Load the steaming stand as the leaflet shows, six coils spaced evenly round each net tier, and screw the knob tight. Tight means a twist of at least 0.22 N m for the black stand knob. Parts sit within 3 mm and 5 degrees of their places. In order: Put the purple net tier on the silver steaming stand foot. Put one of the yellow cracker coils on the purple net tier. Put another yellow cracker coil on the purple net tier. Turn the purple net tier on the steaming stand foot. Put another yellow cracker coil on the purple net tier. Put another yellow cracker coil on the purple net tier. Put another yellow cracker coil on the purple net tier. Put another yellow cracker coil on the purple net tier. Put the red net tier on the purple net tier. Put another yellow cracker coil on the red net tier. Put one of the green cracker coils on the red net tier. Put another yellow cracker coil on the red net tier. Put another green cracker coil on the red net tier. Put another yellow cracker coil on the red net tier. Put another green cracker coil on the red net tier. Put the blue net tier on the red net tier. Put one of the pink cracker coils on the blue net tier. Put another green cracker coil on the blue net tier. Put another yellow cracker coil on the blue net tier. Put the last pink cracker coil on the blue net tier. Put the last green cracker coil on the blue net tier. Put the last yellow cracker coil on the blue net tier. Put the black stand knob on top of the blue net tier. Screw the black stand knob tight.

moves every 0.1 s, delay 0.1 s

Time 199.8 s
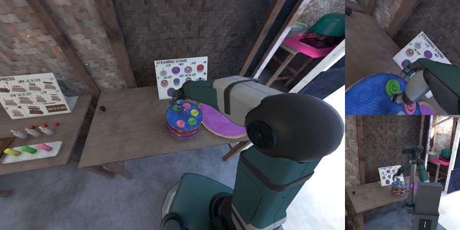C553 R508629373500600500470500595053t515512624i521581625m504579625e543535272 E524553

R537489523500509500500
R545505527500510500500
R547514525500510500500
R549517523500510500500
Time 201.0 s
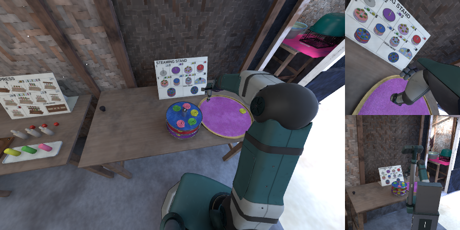C553 R564638397500600500510500599053t515512624i521581625m504581625e557544290 E524553

R554516505500509500500
R554516503501509500500
R555515502501509499500
R555515499500509499500
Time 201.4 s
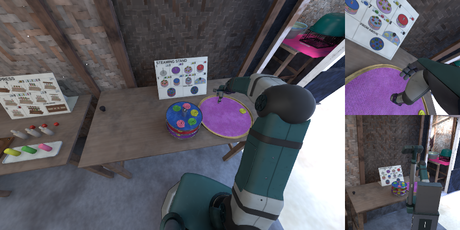C553 R586645399499600500524500597053t515512624i521581625m504581625e565549295 E524553

R554516497500509500500
R554515495500509500500
R554515494500508499500
R554515492501508499500
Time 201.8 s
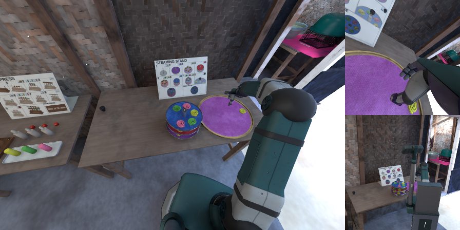C553 R609651398499600500537501593053t515512624i521581625m504581625e574555299 E524553

R553515490501508499500
R548514489500508500500
R541513490500507500500
R528513493
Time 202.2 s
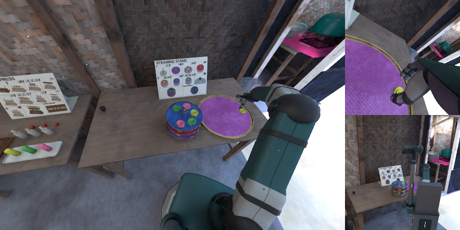C553 R630658395500600500548500588053t515512624i521581625m504581625e584561301 E524553

R516513495500502499500
R507509497
hold
hold
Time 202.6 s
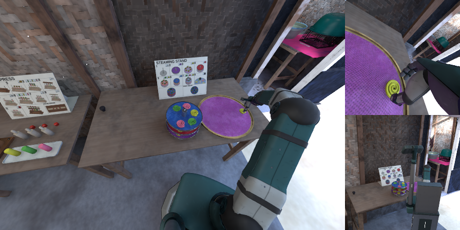C553 R638663393500600500551500586053t515512624i521581625m504581625e588565301 E524553

hold
R500506499t500496500i500504500m500504500
R500513499
R500515499
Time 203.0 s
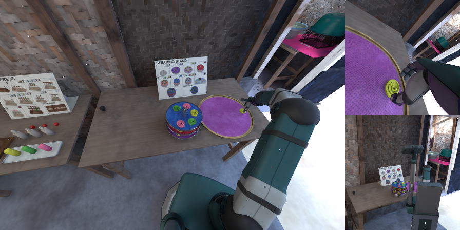C553 R639664393500600500551500586055t515512624i521582625m504582625e588565302 E524553

R500512499
R499508499
R499506499
R499504499
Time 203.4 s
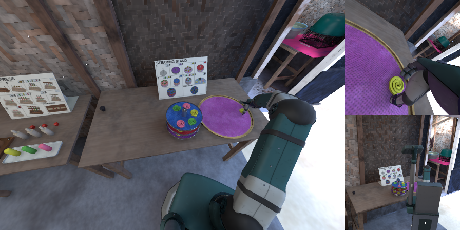C553 R639669392500600500551500586060t515509624i521584625m504585625e589567303 E524553

hold
hold
hold
Rt500506500i500495500m500495500
hold
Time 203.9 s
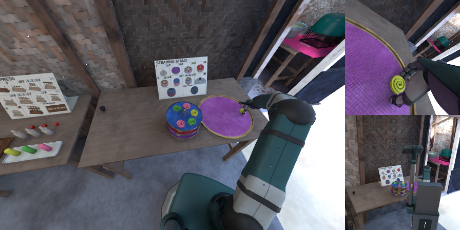C553 R638670392500600500551500586060t515509624i521584625m504584625e589568303 E524553

Rt500506500i500495500m500495500
Rt500505500i500495500m500495500
Rt500499500i499500500m500495500
Rt500501500i500499500m500499500
Rt501506500i500497500
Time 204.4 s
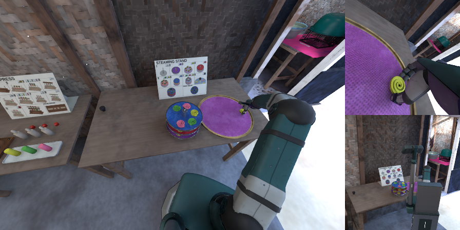C553 R638670392500600500551500586051t515513624i521580625m504577626e589568303 E524553

Rt501511499i500494499m500499499
Rt501512499i500493499m500497499
Rt501510499
Rt501511498i499492499m500496499
hold
Rt500511499
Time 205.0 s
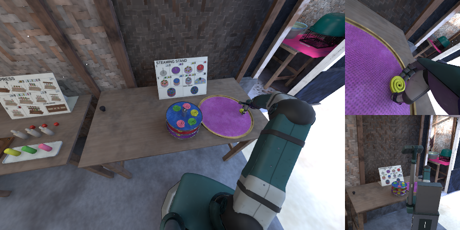C553 R638670392500600500551500586048t515515624i521579625m504578625e589568303 E524553

hold
hold
R500493500
R499484500
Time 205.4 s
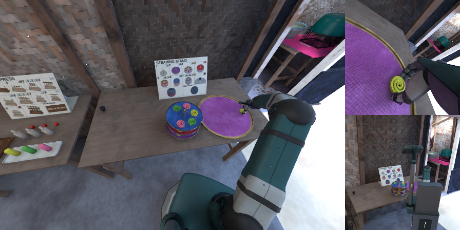C553 R638670392500600500551500586048t515515624i521579625m504578625e589568303 E524553

R494472501
R486465503500498500500
R472466506500495500500
R458472508500493500500
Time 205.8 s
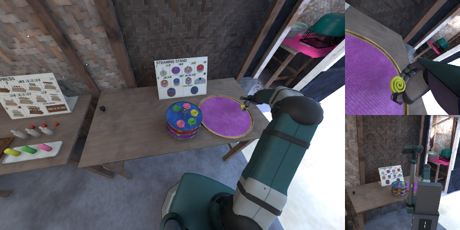C553 R634658393500600500549500587048t515515624i521579625m504578625e586562300 E524553

R450478507500492500500
R447483506500492500500
R446485505500491501500
R445485504499491501500
